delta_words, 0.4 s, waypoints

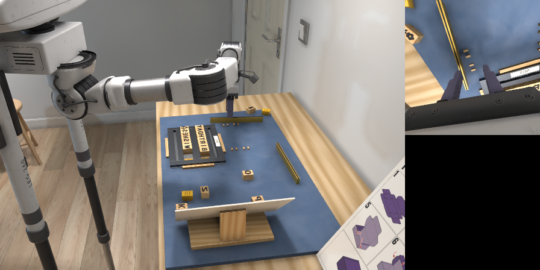R 84 601 1204, -1 100 0, 1 0 -100, 43. Base. Camera 677, -1 50 86, 100 3 0

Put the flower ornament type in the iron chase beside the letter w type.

R right 63 down 2 away 76 cw 41 tipright 1 B500500500
